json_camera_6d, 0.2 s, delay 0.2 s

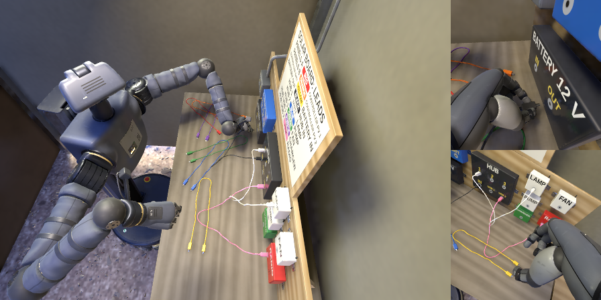R -183 196 769, -6 32 94, 100 -3 7, 24, tips 15 20 125, 15 74 125, 6 43 74, -10 40 66, -22 39 59. L 139 -117 1365, 60 41 68, 7 83 -56, 2, tips 16 -35 124, 16 -59 125, 7 -45 62, -10 -43 55, -22 -42 51. Base. Camera 1116, 5 -56 -83
{"right": {"position": [-0.183, 0.196, 0.769], "rotation": [-0.050, -0.946, 0.320, 0.997, -0.028, 0.075], "gripper": 0.024, "thumb": [0.015, 0.020, 0.125], "index": [0.015, 0.074, 0.125], "middle": [0.006, 0.043, 0.074], "ring": [-0.010, 0.040, 0.066], "little": [-0.022, 0.039, 0.059]}, "left": {"position": [0.139, -0.117, 1.365], "rotation": [0.795, -0.385, -0.469, 0.069, 0.826, -0.560], "gripper": 0.002, "thumb": [0.016, -0.035, 0.124], "index": [0.016, -0.059, 0.125], "middle": [0.007, -0.045, 0.062], "ring": [-0.010, -0.043, 0.055], "little": [-0.022, -0.042, 0.051]}, "base": [0.000, 0.000, 0.000]}

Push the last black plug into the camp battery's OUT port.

{"right": {"position": [-0.183, 0.196, 0.769], "rotation": [-0.048, -0.946, 0.320, 0.997, -0.026, 0.074], "gripper": 0.024, "thumb": [0.015, 0.020, 0.125], "index": [0.014, 0.074, 0.125], "middle": [0.006, 0.044, 0.074], "ring": [-0.010, 0.040, 0.066], "little": [-0.021, 0.040, 0.059]}, "left": {"position": [0.145, -0.117, 1.361], "rotation": [0.788, -0.383, -0.482, 0.060, 0.827, -0.559], "gripper": 0.000, "thumb": [0.017, -0.048, 0.120], "index": [0.018, -0.045, 0.120], "middle": [0.007, -0.045, 0.062], "ring": [-0.010, -0.043, 0.056], "little": [-0.021, -0.041, 0.051]}, "base": [0.000, 0.000, 0.000]}
